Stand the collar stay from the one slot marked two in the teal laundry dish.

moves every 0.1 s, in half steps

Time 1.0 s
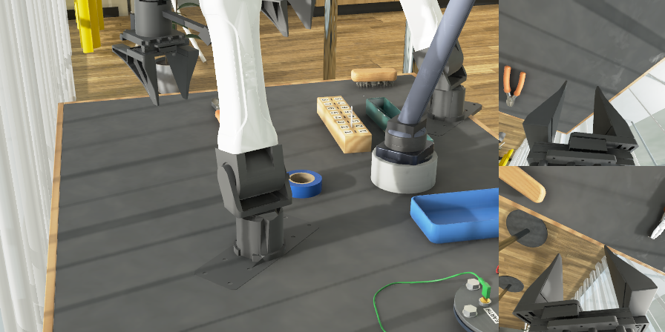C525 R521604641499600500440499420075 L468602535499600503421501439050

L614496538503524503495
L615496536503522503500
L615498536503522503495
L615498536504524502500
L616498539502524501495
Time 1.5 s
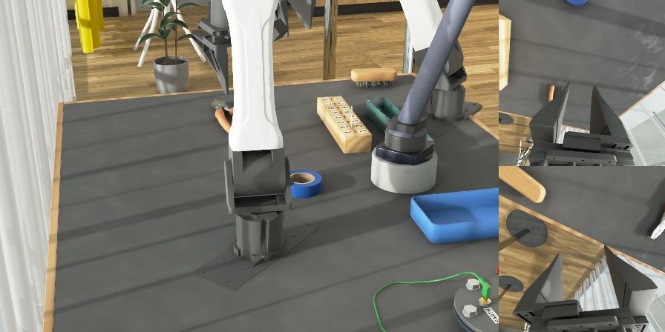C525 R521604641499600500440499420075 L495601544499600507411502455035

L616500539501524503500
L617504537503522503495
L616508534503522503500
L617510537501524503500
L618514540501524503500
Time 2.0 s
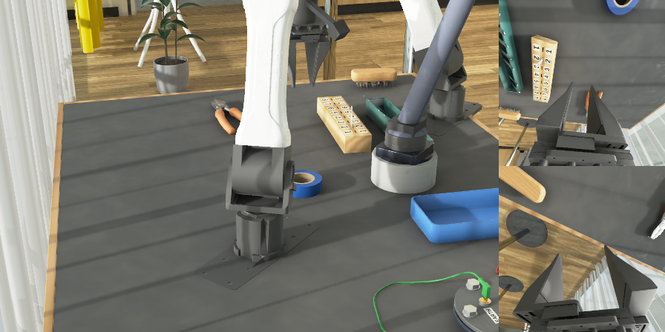C525 R521604641499600500440499420075 L522603553499600509404501473030

L616518539501524503500
L601522533501520503500
L582524527501516503500
L551520517501510503500
L526512506499506502500
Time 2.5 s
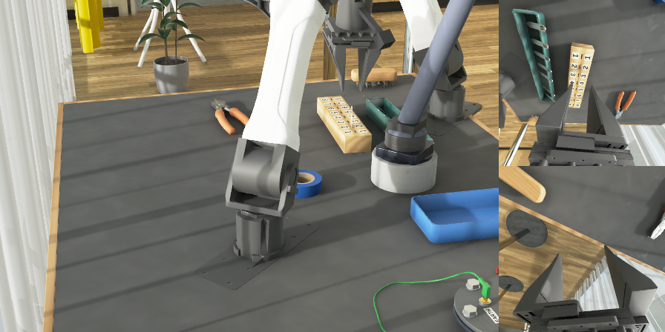C525 R521604641499600500440499420075 L541607559499599511401500487030

hold
hold
L498504499500498500500
L498516499500496496500
L498532499499492491500
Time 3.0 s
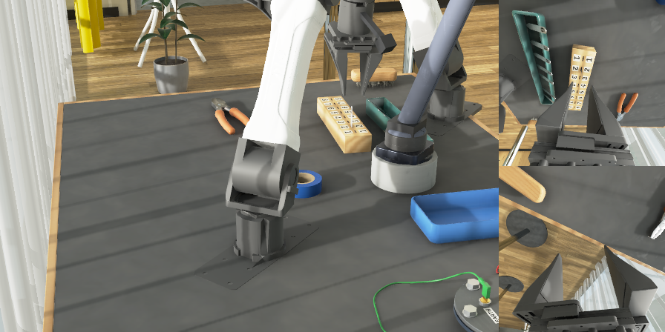C525 R521604641499600500440499420075 L542609559500600510401502486030

L499542502500492489500
L501546503501494492500
L502538501
L502526501
L500514500
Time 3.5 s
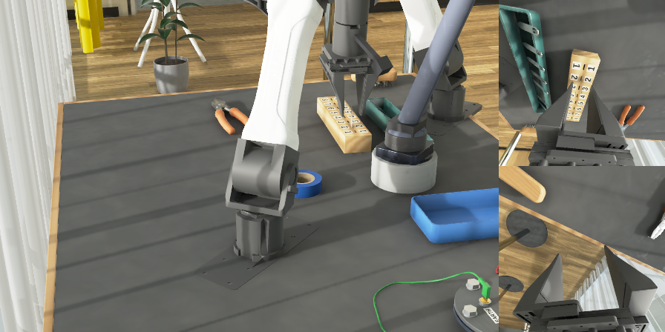C525 R521604641499600500440499420075 L542618559504599510402505483030

hold
hold
L501498503501500498470
hold
hold
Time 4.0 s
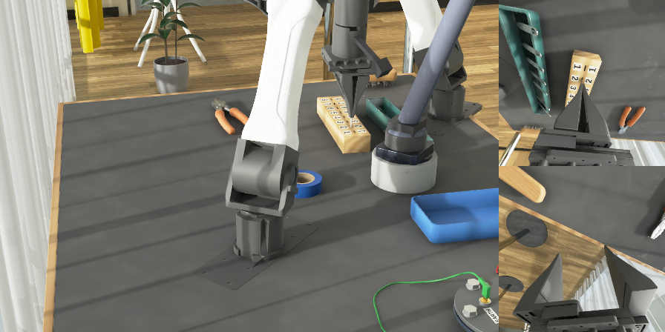C525 R521604641499600500440499420075 L542619559504599510402506483000

hold
hold
hold
L501480503
L501462503
L502442501
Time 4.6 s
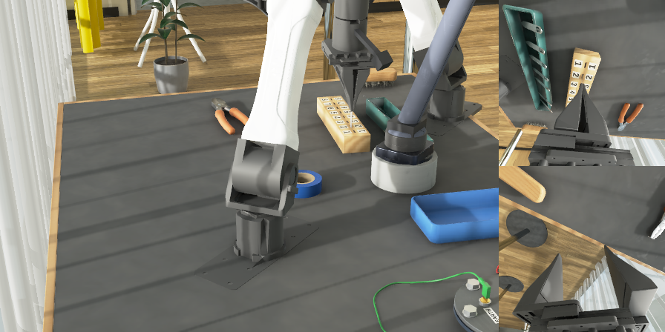C525 R521604641499600500440499420075 L542614559504599510402506483000

L501434503501500498500
L507442509502498490500
L516460519502498479500
L526476532504496469500
L532486543506496464500
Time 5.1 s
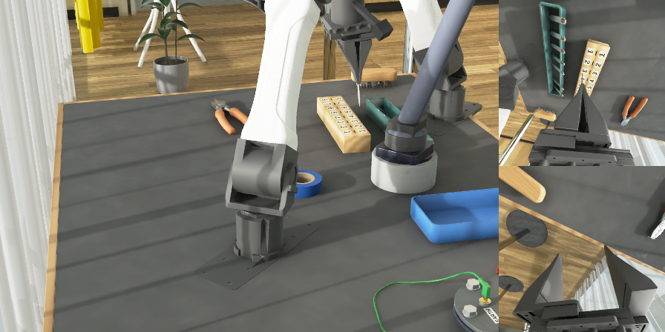C525 R521604641499600500440499420075 L545604564518598513404520482000

L538496550508498460500
L540504551509498458500
L538512550508496460500
L536520545507496462500
L529524536506496466500
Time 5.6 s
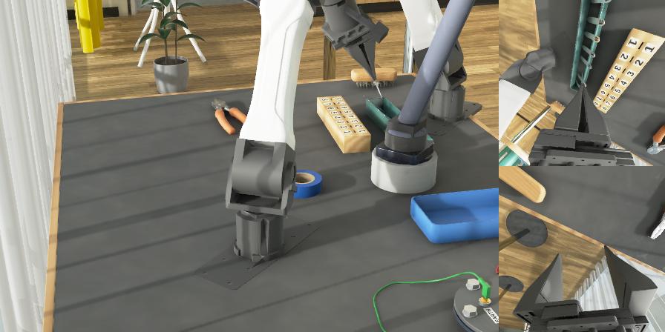C525 R521604641499600500440499420075 L553606575547586520415550482000

L520524525504498474500
L510518513502498484500
hold
L502502501
hold
L502500501
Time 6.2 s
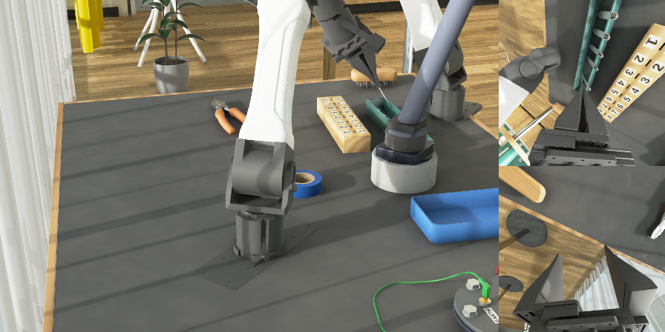C525 R521604641499600500440499420075 L555609577554581521420558482000

L505512504501500492500
L508528506502500486500
L510542506504500480500
L509548504505500476500
L508544501504500480500
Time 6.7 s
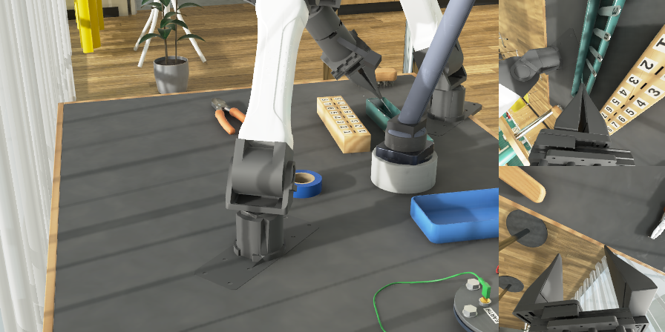C525 R521604641499600500440499420075 L556616578562575523427566483000

L506532500502500484500
L504518502
hold
hold
L501502498500500500530
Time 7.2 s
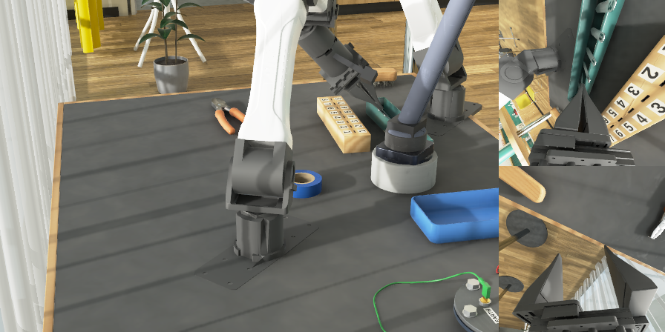C525 R521604641499600500440499420075 L557620578567570524432571484000

hold
L500502500
hold
L497498501
L486484498
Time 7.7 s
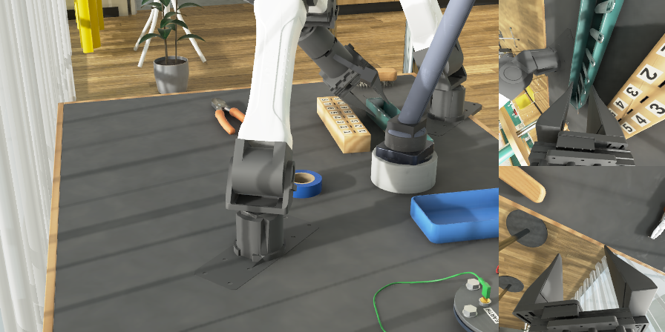C525 R521604641499600500440499420075 L557620578567570524432571484030

L470468494499500502522
L456442491497500512500
L452422491495500524530
L455412493495500533500
L466416493494500534500
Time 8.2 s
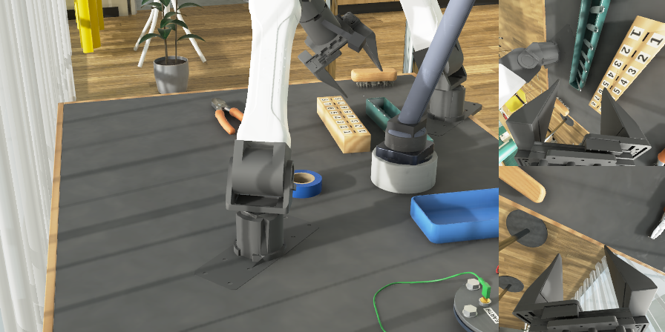C525 R521604641499600500440499420075 L548606577556580522422560482075

L478442495496500524500
L491474496
hold
hold
hold
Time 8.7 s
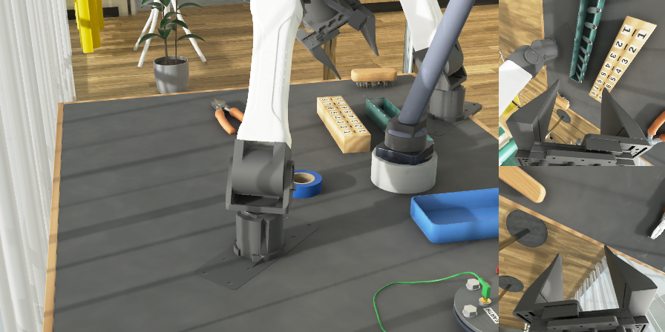C525 R521604641499600500440499420075 L546600576550584521418554481075

hold
hold
hold
hold
hold
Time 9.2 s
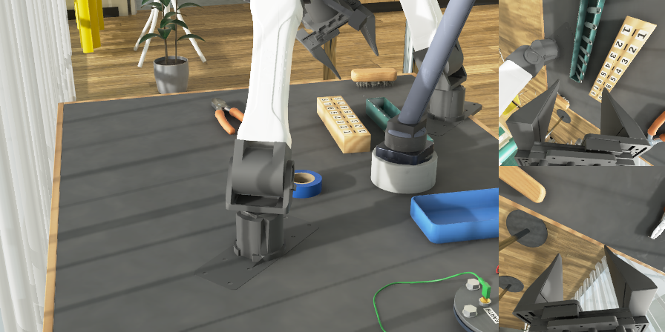C525 R521604641499600500440499420075 L546600576550584521418554481075

done
